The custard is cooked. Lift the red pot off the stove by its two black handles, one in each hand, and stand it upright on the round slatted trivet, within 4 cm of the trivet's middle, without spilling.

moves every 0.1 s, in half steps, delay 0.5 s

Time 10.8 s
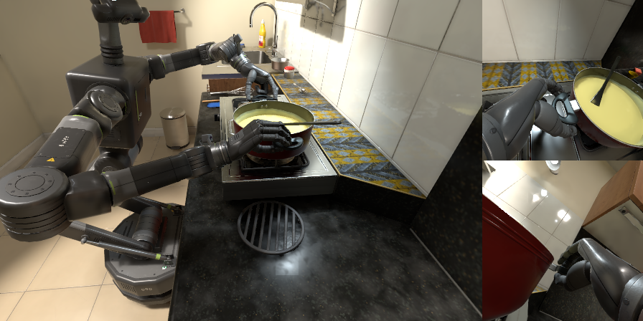C535 R526583380593535513534406505020t515527624i521562625m504562625r488560622l472563609e415576321 L518583457504572431401495490078t515501625i524402626m506412626r490460566l478461560e460565558

Ri500501500m500495500 Li498523499r500500497l500500498
Rt500509498i500495498m500498498r500499500l500498500 Lt502467494m501510498r500500497l500500498
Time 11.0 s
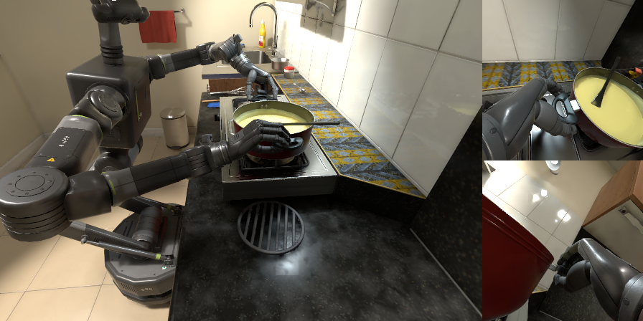C535 R526583380593535513534406505018t515526624i521559625m504559625r487558622l472560609e415576321 L518583457503572431401495490068t515493625i524406626m506414625r490460565l479461558e460565558

Rt502521494i499488496m500497497r500498499
Rt503531489i499482493m500494496r501496499 Lt502466494r500499497l500499498
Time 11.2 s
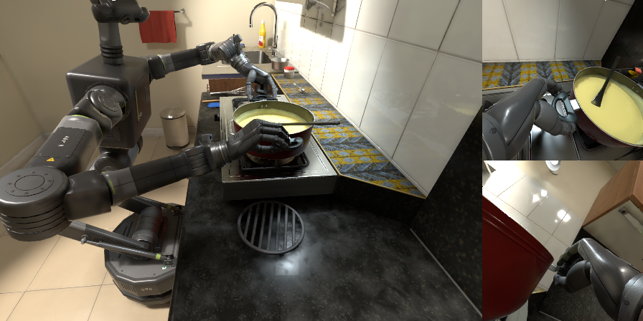C535 R526583380593535513534406505016t515526624i521558626m504556626r487558622l472556609e415576321 L518583457503572431401495490065t515492625i524405626m505417625r490460563l479460556e460565558

Rt503527489i499482492r501496498
R499496503t503528488i498480491m501493497l500498500 L498492501
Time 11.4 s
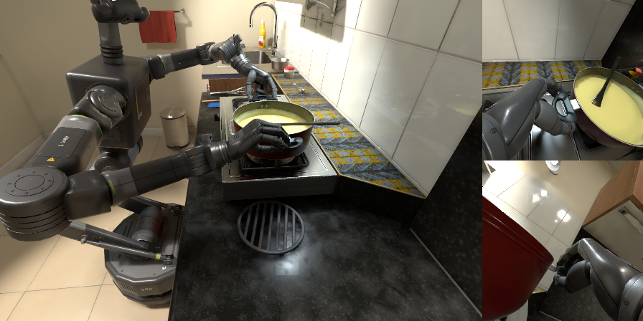C535 R526583380593535513534406505014t515526624i521558626m504553626r487558621l473554609e415576321 L518583457504572430401494489064t515492625i525406626m505420625r490460561l479460555e460566559

R497492504t503528488i497479491m501494498r500496498l500497500 L498488501r499499499l500499498e498486501
R497486504m500497499 L498482501e499484498
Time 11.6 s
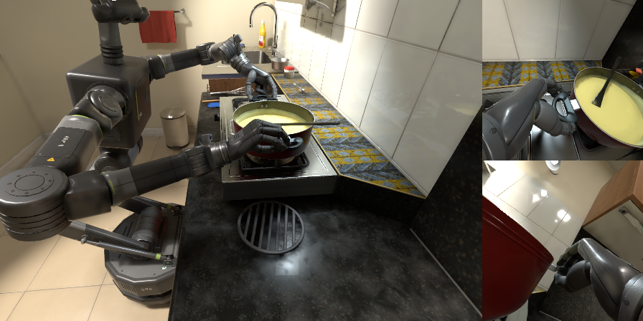C535 R526583380593535513534406505007t515533623i521557625m504552624r487558621l473553609e415576321 L518583457503572430401494489064t515492625i525406625m505420625r491460559l479460554e460565559

R497478504 L498476501
R496472502499500498500t504529487 L496472502i497523500r500498499
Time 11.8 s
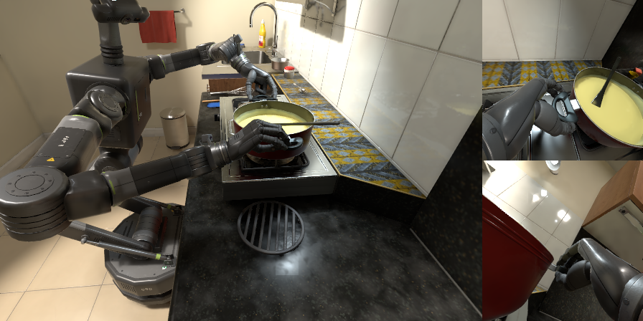C535 R526583380593534513534406505004t516534623i522557625m504550623r488557621l472553609e415576321 L518583457503572430401494489064t515492625i525406625m505420625r491459558l479459552e460565559

R493470503 L495474503
R490474503 L494476505
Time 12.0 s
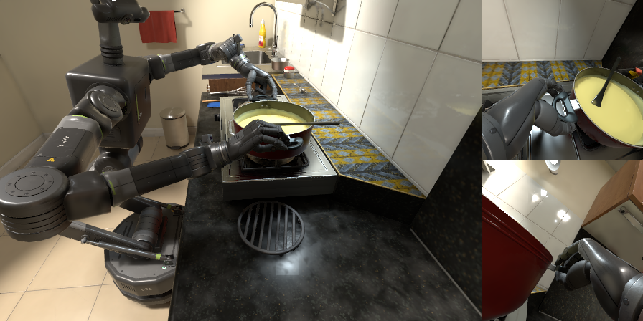C535 R526583380593535513534406505001t515534623i529553625m504548623r488557621l472551609e415576321 L518583457503572431401494489064t515492625i524406625m504420625r490459557l479459552e460565559

Rt506529487i493481491m501497499
hold
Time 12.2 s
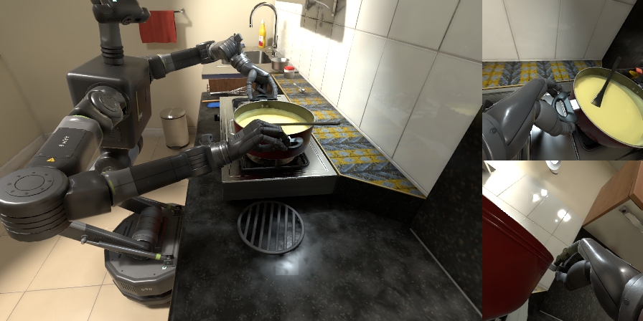C535 R527583380593535513535406505002t515534623i527554625m504548623r488557621l472550609e415576320 L519582456503572431401493489064t514491625i524406625m504420625r490459557l478458551e460564558

hold
R496488495m500498499r500499500 L496488497
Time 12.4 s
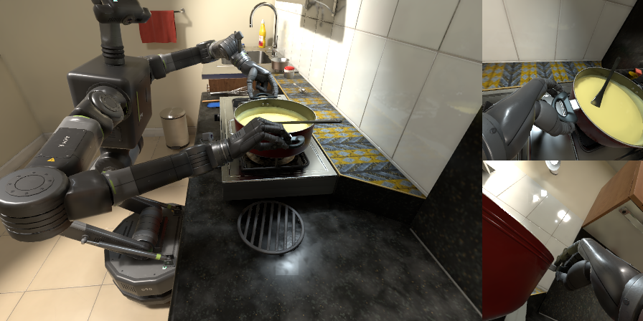C535 R527581380593534514534406505002t514534623i527554625m503548623r488557621l472550609e415575320 L519580456503572430401494489064t514491625i524405625m504420625r490457556l478458551e460563558

R497482488i499481491m500499499 L492482488
R497478470501498502500 L488478470500498496500
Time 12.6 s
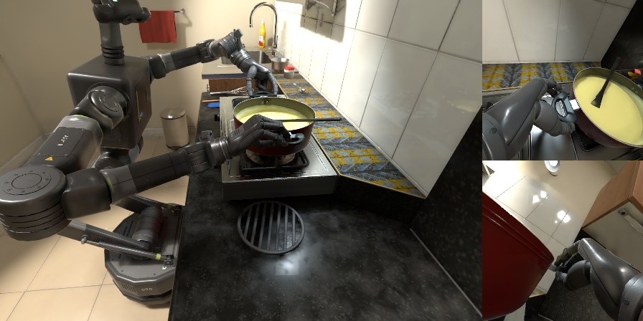C535 R526579380593534514534406505002t514534623i525555625m504548623r488556621l472550609e414575320 L518579456503572430401494489064t514491625i523405625m504419625r490457556l478458551e460562558

R495480453501496502500 L486478453500496496500
R497486435499494503500 L485480432500494496500
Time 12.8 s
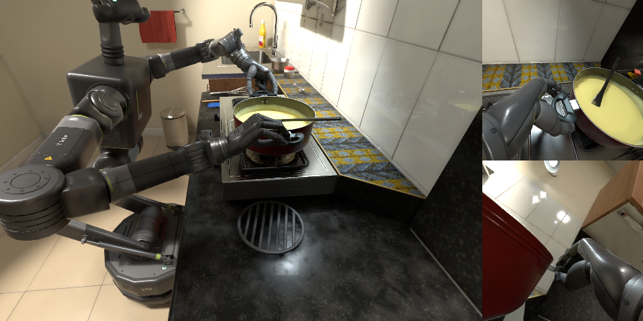C535 R526579380593534513533406505003t516532623i520554625m504547623r488555620l472550609e414575320 L518579457503572430401494489064t514491625i523405625m504419625r490457556l478458551e460562558

R499490423499494503500t502532486i495481491m500501501 L483484419500494496500
R500492413499492503500 L481490409500492496500e532476418
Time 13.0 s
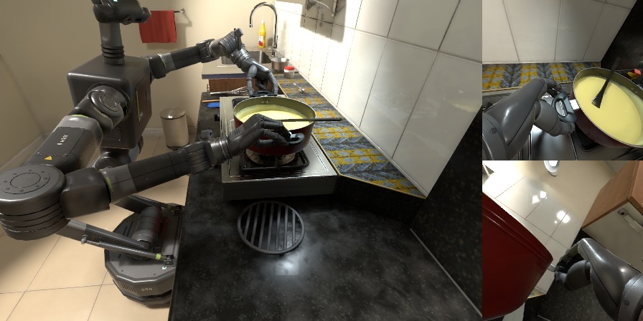C535 R526578378593534513533406505003t516532623i521554625m504547623r488555620l472550609e414574320 L518578455503572430401493489064t515491625i523405625m504419625r490457556l478458551e461562557

R499492410498492501500 L479492406500492496500e530478410
R499490405498492501500 L479490401501492493500e526476401
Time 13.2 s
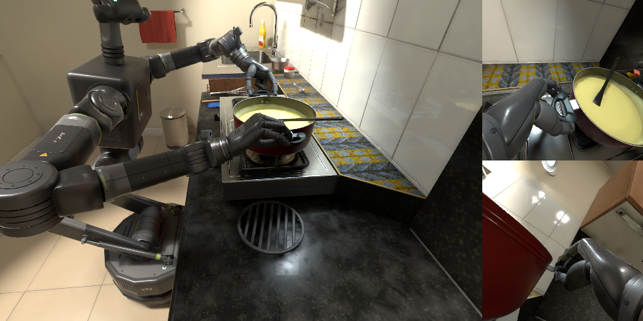C535 R527577374593534515533406505003t518532624i524554625m504547623r488555620l472550609e411571320 L517577451504572430401493488064t514491625i523405625m503419625r490457556l478458551e462560554

R498490403501492502500 L479490401499492494500e521482397
R501490404501494502500 L479490401499492494500e515484393
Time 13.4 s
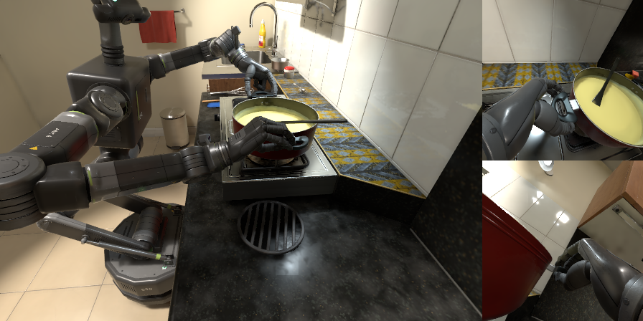C535 R527577366593534517533406506003t518532624i524554625m504547623r488555620l472550609e407566320 L516576443505572431401493486064t514491625i523405625m503419625r490457556l478458551e466559547

R499492405499494503500 L479492401500492496500e507480390
R501490404498492501500 L478490399500492496500t502467494i498524500m504510498e495460387
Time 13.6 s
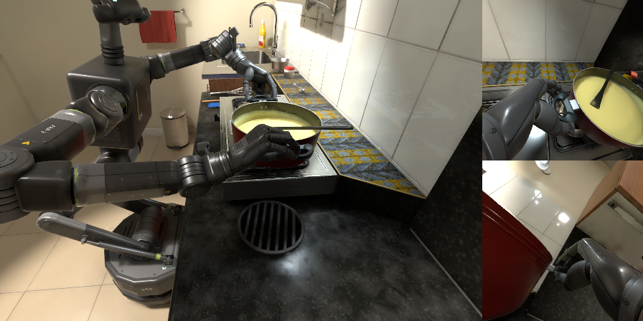C535 R528577357592534520533406507004t517532624i523554625m504548623r488555620l472550609e404564320 L515576433507572431402493483064t514491625i523405625m503419625r490457556l478458551e469557538

R499490405500492500500 L479492401502492495500e486458387
R499502410501492502500 L479502406502492495500e484480388
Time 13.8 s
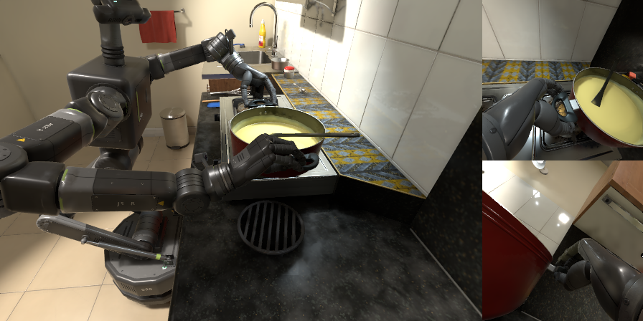C535 R528576346592533522532406508004t517532624i523554625m504548623r488555620l472550609e403562320 L513576422509572431402493480064t514491625i523405625m503419625r490457556l478458551e471555528

R500514418501492502500 L481518414500492496500e485504394
R500542440 L485544436500492496500e490524418
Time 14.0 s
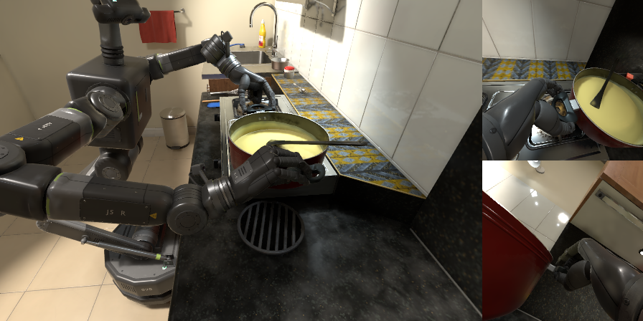C535 R529577336591534524533406509004t517532624i523554625m504548623r488555620l472550609e403562320 L511576412511572431403493478064t515491625i523405625m503419625r490457556l478458551e472553518

R498568463499496503500 L487566460e496538442
R496580482 L493578481e503552461
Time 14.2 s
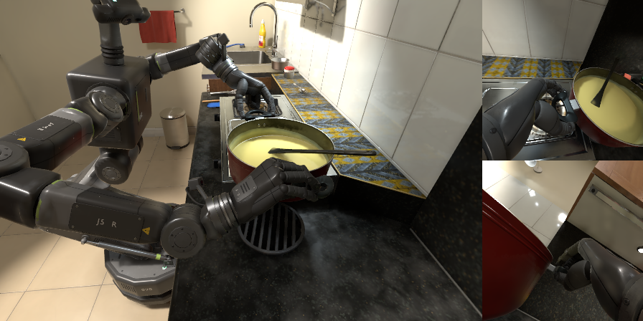C535 R529577326590534527532406510004t517532624i523554625m504548623r488555620l472550609e405563320 L510576401513572432403493475064t515491625i523405625m504419625r490457556l478458551e471549507

R496572491 L496572491e504550476
R493562499500500500500 L495566498e504552480
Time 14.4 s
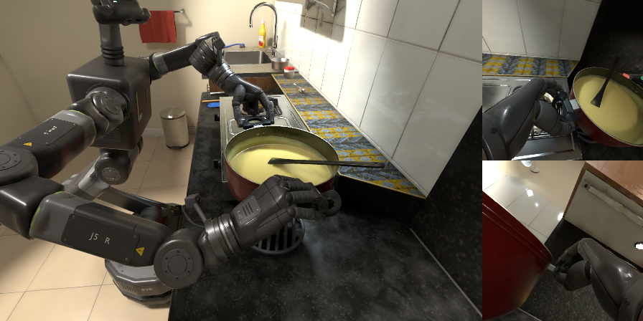C535 R530579317589534530532406511004t517532624i523554625m504548623r488555620l472550609e408567320 L508579392515572432404493472064t515491625i523405625m504419625r490457556l478458551e470549497

R492558502 L494558501e504562485
R492546502 L494544501e502562486
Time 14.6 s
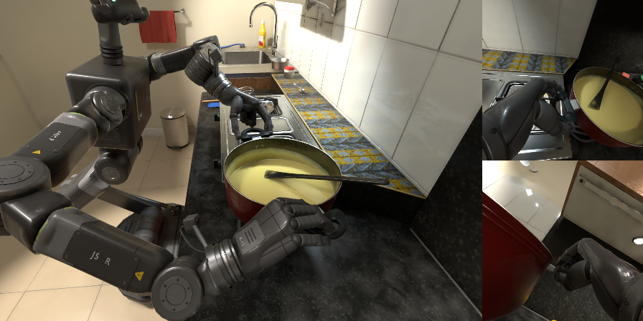C535 R530587312589534531532406511004t517532624i523554625m504548624r488555620l472550609e412572320 L507586386516572433405493470064t515491625i523405625m504419625r490457556l478458551e469553491

R493536503498500501500t502532485i497480490 L495534503t500467494m503510497e500546487
R493522503 L495516503e498520487
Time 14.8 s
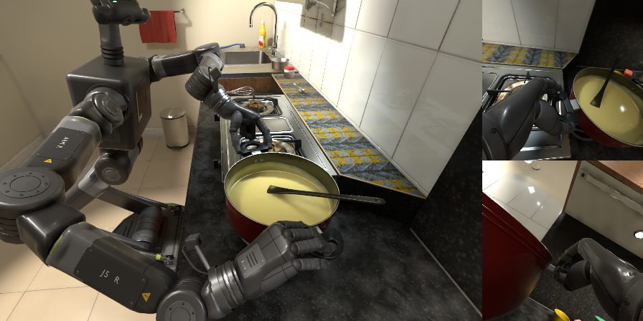C535 R530595311588534532532406511004t517532624i523554625m504548624r488555620l472550609e414577320 L507595385516572432405493470064t515491625i523405625m504419625r490457556l478458551e470559490

R493512503 L495500504e497504490
R495506503i500482492r500500501 L495494504500500496500e497498488
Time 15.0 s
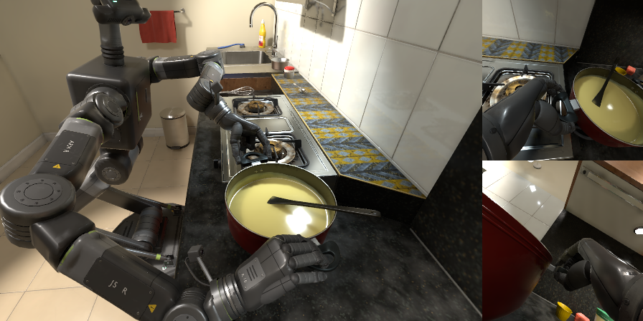C535 R530602311589534532532406511004t517532624i523554625m504548624r488555620l472550609e416581321 L507602385516572432405493470064t515491625i523405625m504419625r490457556l478458551e471565489

R495510503i501483492r500498500 L495498504502500495500e497502488
R495510504i499482491 Le497502488
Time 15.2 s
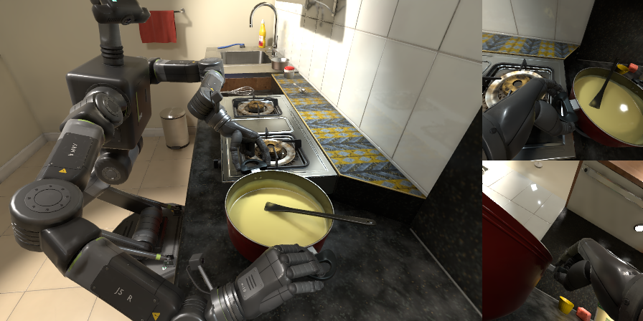C535 R530607310589534532532406511004t516532624i522554625m504548624r488555620l472550609e417583322 L507607384516572432405493470064t515491625i523405625m504419625r490457556l478458551e471570489

R495508504t503533486i495482491m501496497r500497499 L497500504502500495500
L497498504
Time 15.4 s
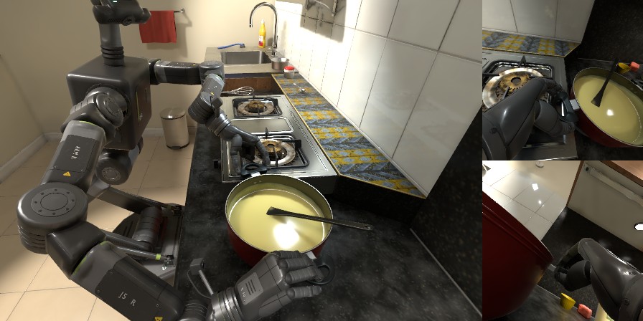C535 R530610310589534532532406511004t516532623i519554625m504548624r488555620l472550609e418585322 L507608384516572432405493470064t514491625i523405625m504419625r490457556l478458551e471571489

Rt501533485i495480490m500497498
Rm500499499
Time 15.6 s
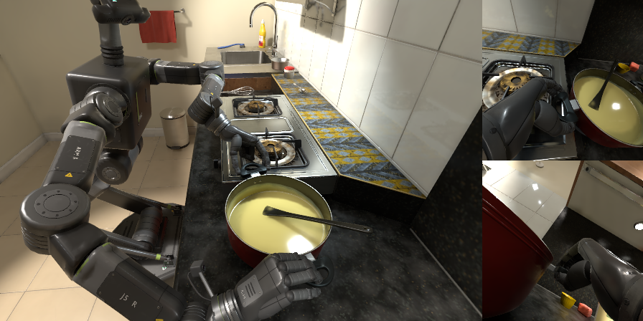C535 R530612310589533532532406511004t517531624i524553625m504548624r488555621l472550609e418586322 L507608384517572432405494470064t514491625i523405625m505420625r490457556l478458551e471571489

hold
Ri498481491
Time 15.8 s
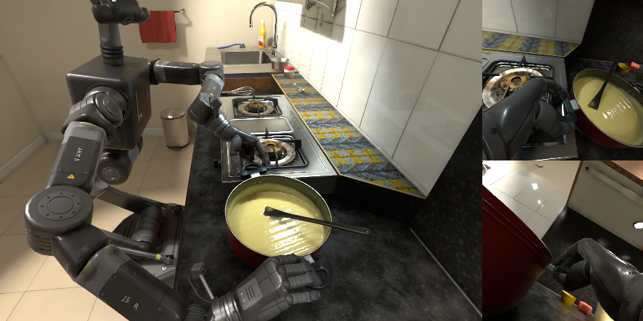C535 R530613310589533532531406511004t518532623i525554625m504547623r488554621l472550609e419587323 L507608384517572433405495470063t514491625i523405625m505420624r490457556l478458551e471572489

R497498504 Li497525500m502508499
R498502505t500524492i498485494 L498502501501500497500t500475496i497519500m501506499
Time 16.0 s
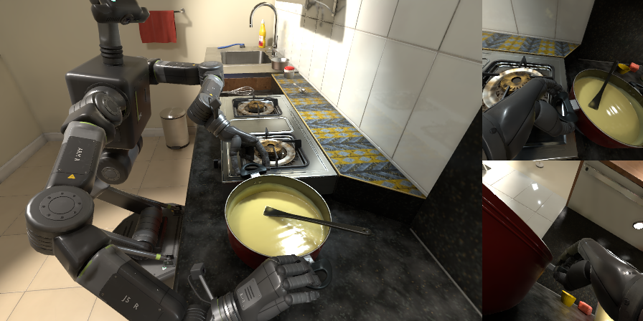C535 R530613310589533532531406511003t518532623i523554625m505546622r487554621l472550609e419588323 L507608384518572432405495470063t515491625i524405625m505420624r490457556l478458551e471572489

Rt499509498i496494498m500499500r500499500 Lt500491500i499506501m501502500
Rt499500500i496500500m500501500r500501500l500501500 Lt500501500i500499500m500499500
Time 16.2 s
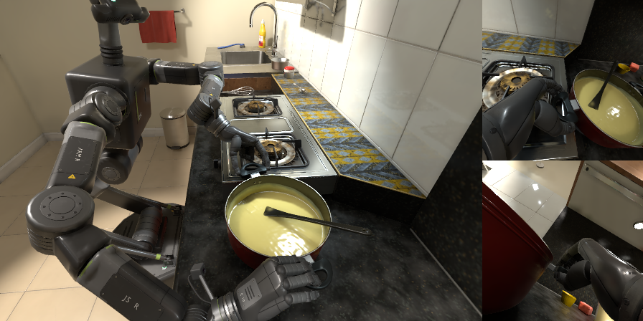C535 R530613310589533532531406511003t517533623i521555625m505547622r487554621l472550609e419588323 L507608384517572432405495470063t515491625i524405625m505420624r490457556l478458551e471572489

Rt500499500i498500500m500501500r500501500l500502500 Li500498500m500498500
Rt500498499i499501499m500502499r500502500l500503500 L498502501500500500500t500501500i500498500m500497500
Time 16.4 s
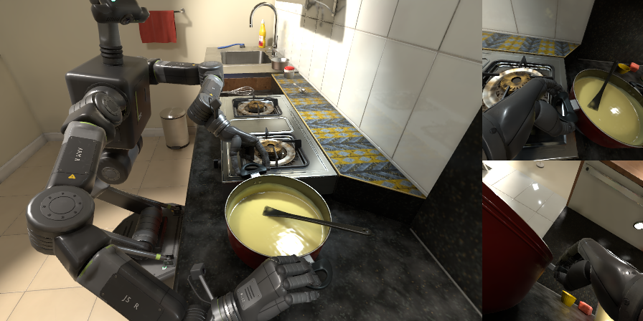C535 R530613310589533532531406511003t518533623i525555625m505547622r487554621l472550609e419588323 L507608384517572433405495470063t515491625i524405625m505420624r490457556l478458551e471572489

Rt500498499i500501499m500503500r500502500l500503500 Lt500501500i500498500m500496501
Rt499495500i500507500m500508501r500508500l499507500 Lt500506500i500495500m500490501r500501501l500501501
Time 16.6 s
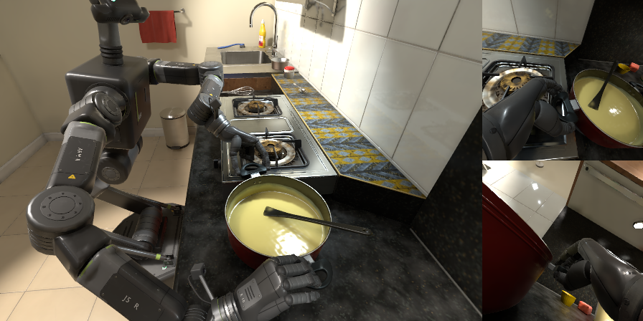C535 R530613310589533531531406511004t518532624i523556626m505547622r487554621l472550609e419588323 L507608384518572432405495470064t515492625i524405625m505420624r490457556l478458551e471572489

Rt499490500i500514499m500520502r500512500l500517500 L499500503t500513499i500492499m500479501r500501502l501503503
Rt498489501i500516499m500526502l500517500 Lt500510499m500476501r500502506l500501504
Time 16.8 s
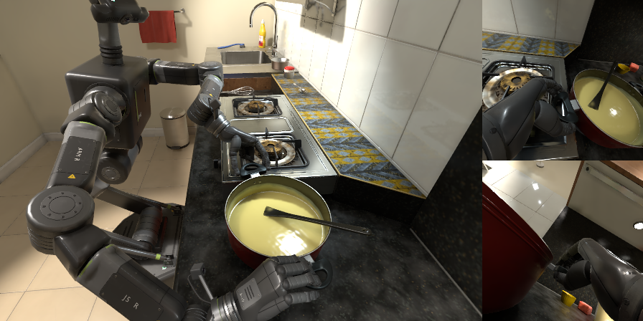C535 R530613310589533531532406511006t517531624i521557626m505548622r487555621l472551609e419588323 L507608384518572433405496470067t515494625i524404625m506420624r490457556l478458551e471572488

Rt499493501i500510500m499518502r500511500l500512500 Lt500505500i500499500m500476501r500501504l500501503
Rt499499501i500503501m499506501l501509500 Li500503501m500483499l500500506
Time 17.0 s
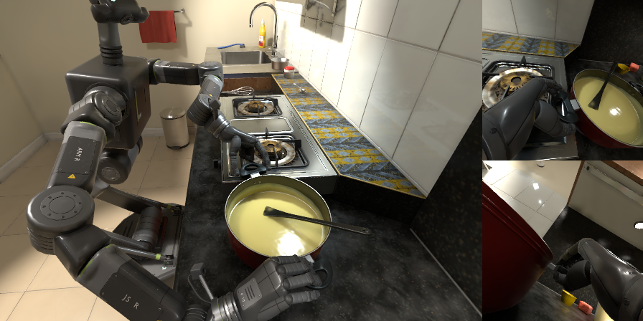C535 R530613310589534531532406511009t517530623i521558625m505549622r487557621l472553609e419588323 L507609384518571432405495470069t515495625i524402625m506420623r490457556l478458551e471572489

Lt500499500m499490499r500500502
Rm500498500 Li500503501m499496500
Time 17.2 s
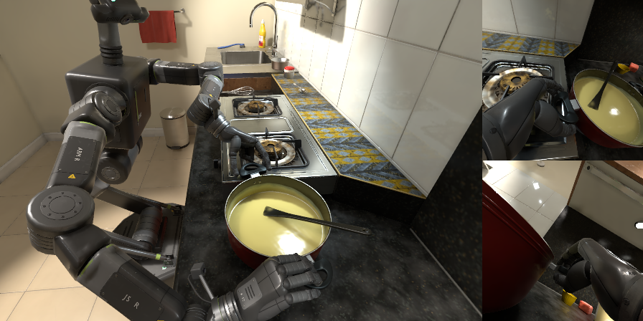C535 R530613311588534532532406512020t517526623i521565625m505558623r487563621l472560609e419588323 L506608384518571432405496470079t515500625i524397625m506415624r490458557l478460552e471572488

Li500503500m498499500r500500502
Lm498502501r500500502
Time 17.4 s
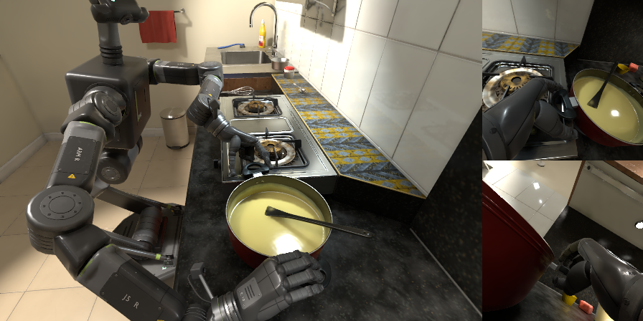C535 R530614311588534532532406512040t516519624i521574625m505574625r487569621l472570609e419588323 L507608384518571432405496470094t515506624i524394624m507399625r490459561l478460554e471572488

Li500503499m498504500r500500502
Li500503500m497505501r500500502
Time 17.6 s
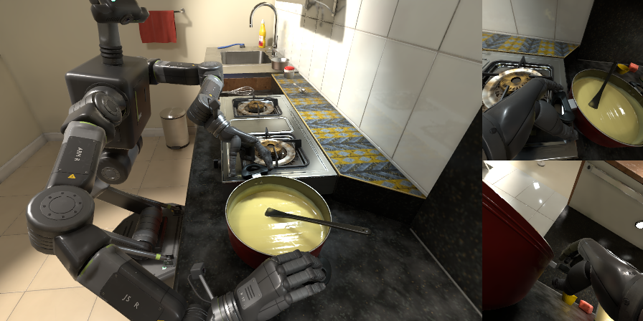C535 R530614311588534532532406512039t515520624i521574626m504574625r487574621l473575610e419588323 L507609384518572432405496470095t515505625i524397625m508392624r490459562l478461558e471572488

Lm497506500
R496496502 L495498504m497507501r500501501
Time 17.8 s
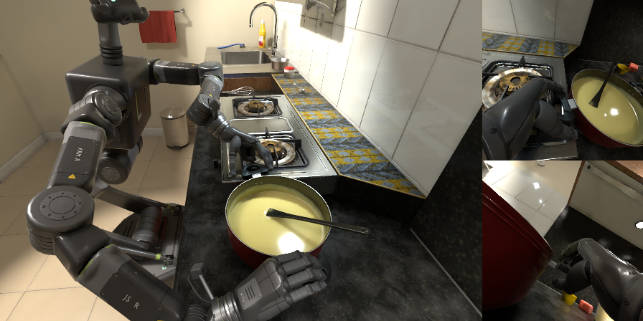C535 R530614311588534532532406512038t515521625i521574626m504573625r487574621l473576609e419588323 L507608384518572432405496470094t515504624i524398626m508392625r490459563l478461559e471572488

R488492499 L494488505i499502501m497507501
R478486495 L492472511m498506501e501480502
